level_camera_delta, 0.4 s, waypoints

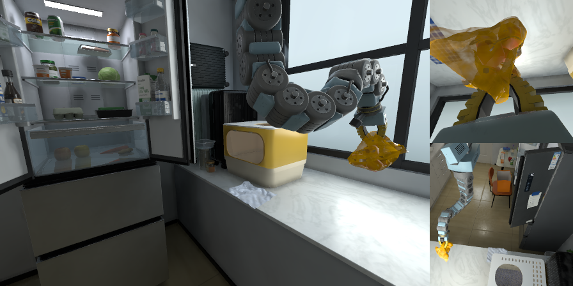R 581 146 707, 39 89 23, -64 8 76, 0. Base. Camera 1191, -1 18 98, 100 3 0

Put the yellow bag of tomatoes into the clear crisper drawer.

R500499500 B466500527
